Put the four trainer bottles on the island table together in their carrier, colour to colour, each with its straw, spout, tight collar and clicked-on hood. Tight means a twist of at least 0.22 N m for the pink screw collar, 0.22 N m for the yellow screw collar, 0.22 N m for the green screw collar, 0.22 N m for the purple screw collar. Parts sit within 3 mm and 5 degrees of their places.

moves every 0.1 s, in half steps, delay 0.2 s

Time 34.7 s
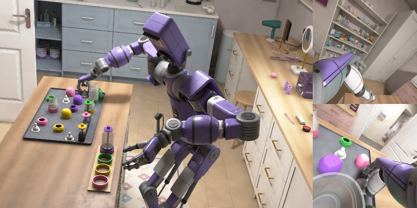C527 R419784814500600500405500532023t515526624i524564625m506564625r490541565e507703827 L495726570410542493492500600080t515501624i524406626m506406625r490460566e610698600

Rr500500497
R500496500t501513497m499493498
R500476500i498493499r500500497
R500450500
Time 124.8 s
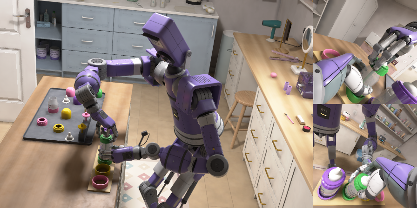C527 R468754647499600501584501446047t515516624i524579625m507579625r490541562e445704732 L470771646428531563566500575049t515485624i524421626m506421626r490457555e592757613

R500500500497582499500i498489498m500490498r500501497
R500502500497576499500e507432517
R500502500498570501500e513428499
R500502500500568500500m500491498r500501498
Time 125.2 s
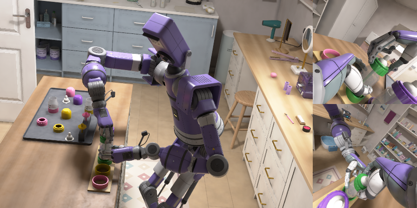C527 R468754647500600500532500405047t515515624i524577625m506577625r490541558e444692740 L470771646428531563566500575049t515484624i524421626m506421626r490457555e592757613

R500502500499570498500
R499502498499582498500
R499502498500592500500e514490449
R501502497500600500500
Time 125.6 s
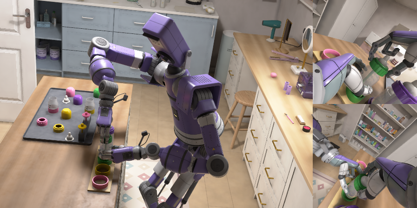C527 R468754647500600500480500402047t515515624i524577625m506577625r490542556e447684737 L470771646428531563566500575049t515485624i524421626m506421626r490457555e592757613

R501502497499602503500e527494418
R499502498501604502500
R499502498500602500500e538502413
R499502498501604502500
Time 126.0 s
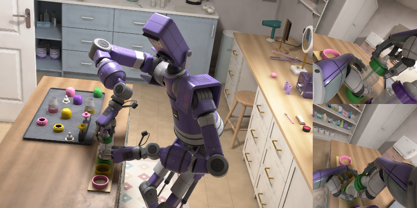C527 R469755647500600500420500440047t514515624i524577625m506577625r490542556e452682721 L470771646428531563566500575049t515484624i524421626m506421626r490457555e592758613

R499502498503600501500
R500502500503570501500e528514447
R500502500501530502500
hold
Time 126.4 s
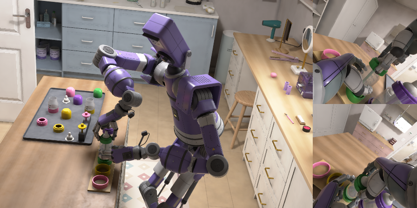C527 R468755647500600500400500509047t513515624i524577625m506577625r490542556e459685707 L470771646428531562566500575049t515484624i524420626m506421626r490457555e592757613

Rt505521496r500501499
R500500500500500500500
hold
hold
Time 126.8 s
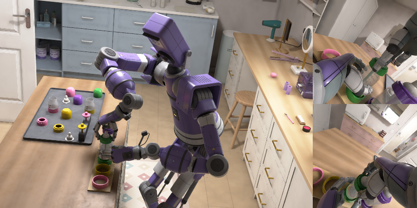C527 R468755647499600499401500515047t514515624i524577625m506577625r490543556e459685706 L470771646428531562566500575049t515484624i524420626m506421626r490457555e592757613

hold
Ri499491499m500492498
R500502500502496499500t502510499i499496500m500496499
R500502500502492499500t500499500i500501500m500500501
R500502500502492499500m500501500
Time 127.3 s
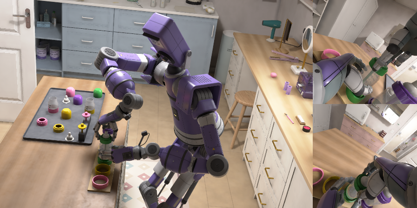C527 R468754647499600499401500514048t515515624i524577625m506577625r490543555e459685706 L470771646428531563566500575049t515484624i524420626m506421626r490457555e592757613

R500502500502484499500t500499500i500502500m500502500
R500502500502452499500t500499500i500502500m500502500
R500500500502418499500t500497500i500504500m500503500e470484558
R499500503500402500500m500503500
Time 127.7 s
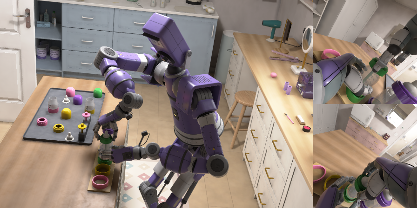C527 R468755647500600500400500495052t515512624i524579625m506579625r490543555e457684710 L470771646428531563566500575049t515484624i524421626m506421626r490457555e592757613

R501498502500398500500e462496585
R501500502502396499500
R501500502501400497500r500498504e472506583
R501500502499400498500t500501500r500497506
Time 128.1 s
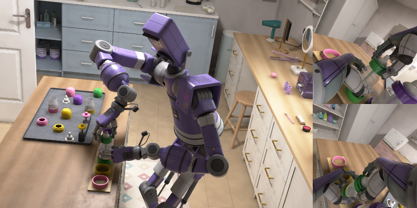C527 R468755647499600501430500428058t515510624i524582625m506582625r490543555e450683727 L470771646428531562566500575049t515484624i524421626m506421626r490457555e592757613

R500500500499402498500r500498507e491492556
R498502501499414498500r500499506
R497496497497428499500r500500505
R497496497497434499500
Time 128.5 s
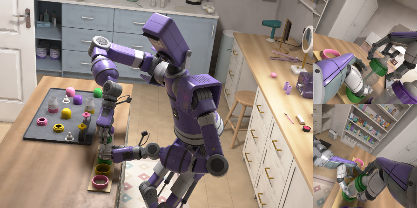C527 R469755647500600501493501400057t515510624i524582625m506582625r490541563e447682738 L470771646428531562566500575049t515484624i524421626m506421626r490457555e592757613

R499498498499430498500r500500502e482578508
R499500498499426498500m501501500e482610494
R498502501500420500500
R500502500500408500500
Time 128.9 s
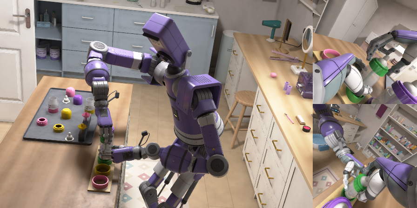C527 R468754647500600500543500410057t515510624i524582625m506582625r490541566e444697739 L470771646428531562566500575049t515484624i524421626m506421626r490457555e592757613

R502502499500402500500
R502502499500400500500
R500500500501398502500e532508405
R499500498501396502500e542488398
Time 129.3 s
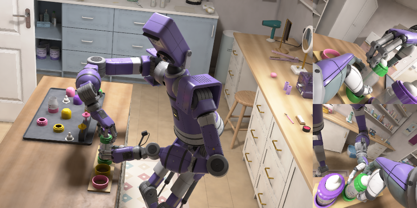C527 R468755647501600500591499460057t515510624i524582625m507583625r490540566e447707726 L470771646428531562566500575049t515484624i524421626m506421626r490457555e592757613

R499500498501410502500
R499500498501448502500
R500500500
hold
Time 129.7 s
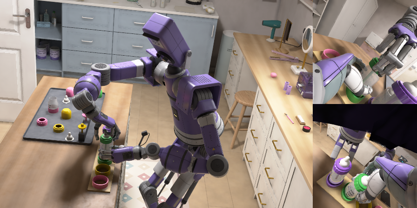C527 R469755647502600499598498519057t515510624i524582625m507583625r490540566e454707710 L470771646428531563566500575049t515484624i524421626m506421626r490457555e592757613

hold
hold
R500502500501502502500t500501500i500499500m500499500
R498502501501506502500t500505500i500495500m500495500
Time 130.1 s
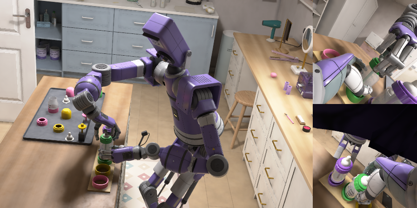C527 R469754647501600500598499520057t515510624i524582625m507583625r490540566e454706709 L470771646428531562566500575049t515484624i524421626m506421626r490457555e592757613

R498500501500506500500
R500500500500512500500t500505500i500495500m500495500
R499500498500546500500t500499500i500501500m500499500e477494540
R497500499500582500500t501507499i500497499m499497499r500500499
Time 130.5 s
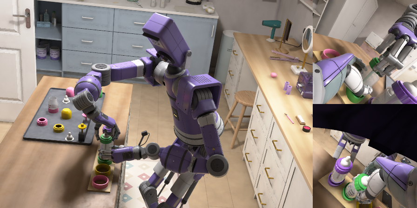C527 R469755647500600500600500510050t514514624i524579625m507579626r490541566e453706711 L470771646428531563566500575049t515484624i524421626m506421626r490457555e592757613

R496500502500598500500t502515498i499493499m499493498r500500497
R498500501498604501500t502521497i499489499m499490498e466484596
R500500500498604501500t502519497r500500497
R500500500497602499500t501520497i499488499m500489498r500500497e485454573
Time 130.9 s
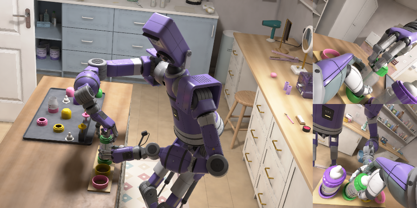C527 R468755647499600501586501449048t515516624i524579625m506578625r490541564e446704728 L470771646428531563566500575049t515484624i524421626m506421626r490457555e592757613

R500500500497588497500e496432549
R500500500497578499500r500500497
R500500500499570498500r500500497
R502500499499568498500
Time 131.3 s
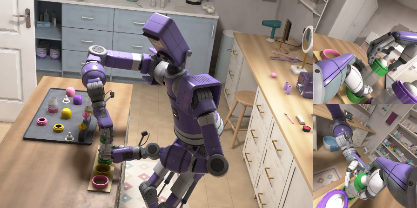C527 R468755647499600500536500407047t514516624i524578625m506577625r490541561e445691739 L470771646428531563566500575049t515484624i524420626m506421626r490457555e592757613

R502502499500568500500t502521496r500501497e505478496
R500502500500568500500
R499500498500580500500
R499500498498592501500r500501499
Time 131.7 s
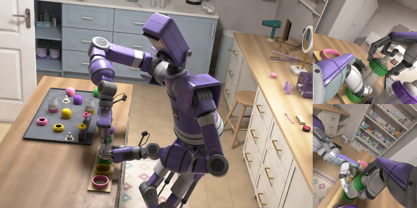C527 R469755647500600501486501401047t514516624i524578625m506577625r490541557e446685739 L470771646428531563566500575049t515484624i524421626m506421626r490457555e592757613

R501502497498600501500e516496435
R499502498500602500500
R498502496501604502500e535496407
R499502498501604502500
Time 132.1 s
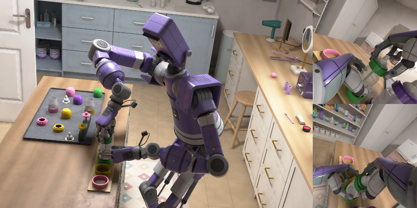C527 R469755647501600500425500434047t513515624i524577625m506577625r490542556e449684726 L470771646428531562566500575049t515484624i524420626m506421626r490457555e592757613

R499502498501606502500e540512414
R500502500503600501500
R500502500503566501500t505522496m500491497r500501500
hold
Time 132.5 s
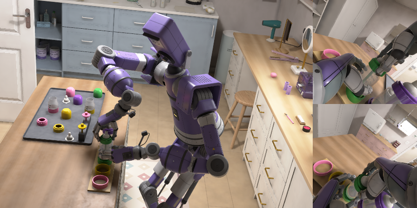C527 R468755647500600499400500503047t513515624i524577625m506577625r490542556e457686709 L470771646428531562566500575049t515484624i524420626m506421626r490457555e592757613

hold
R500502500500498500500t504517498i499492499m500493499
R500500500502494499500t501507500i499497500m500497500
R500500500502490499500t499500500i500501500m500501500
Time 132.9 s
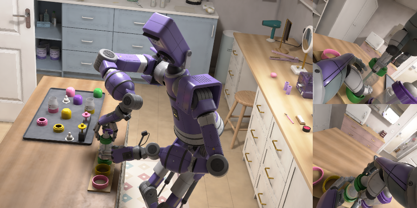C527 R469755647500600499401500513047t514515624i524577626m506577625r490543556e458687706 L470771646428531562566500575049t515484624i524420626m506421626r490457555e592757613

R500502500502484499500t499499500i500501500m500501500
R500502500500452500500t499499500i500502500m500502500e484484530
R500500500500418500500t500498500i500502500m500502500
R498498501500402500500t500496500i500504500m500504500
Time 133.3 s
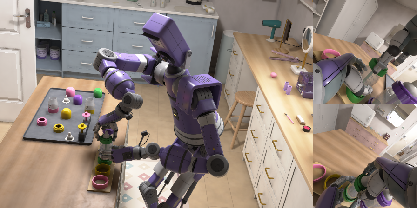C527 R469755647500600500400500495051t513512625i524579626m506579625r490543556e457686710 L470771646428531563566500575049t515484624i524421626m506421626r490457555e592757613

R498500501500398500500e462496585
R501502502502398499500
R501500502502398499500t501500500i500501500r500499502e472506583
R501500502499400498500t501501500r500498505
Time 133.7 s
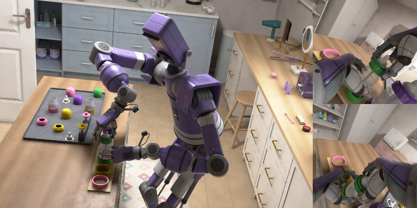C527 R469755647499600500430500428058t513509625i524582626m506582625r490543556e449684727 L470771646428531562566500575049t515484624i524421626m506421626r490457555e592757613

R498500501499404498500t502502500r500497507e489494557 Le500502500
R498500501499416498500r500498506 Lt504465490
R497498497499424498500r500499505
R498498496499430498500
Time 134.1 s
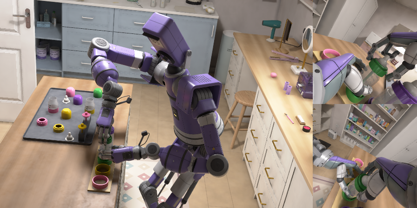C527 R469755647499600501493501400057t514510625i524583626m506582625r490540563e446684739 L470771646428531562566500575049t515484624i524421626m506421626r490457555e592757613

R499498498499430498500r500500502e483578507
R500500500499424498500e485606495
R498502501499420498500
R499500498500410500500
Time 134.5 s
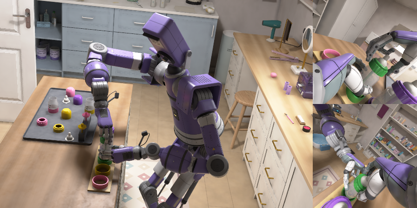C527 R469755647500600500545500411057t515511625i524583626m506582625r490540566e444698739 L470771646428531562566500575049t515484624i524421626m506421626r490457555e592757613

R502502499500400500500
R502500499500396500500
R500500500501396502500e534506404
R500502500501398502500e541488401
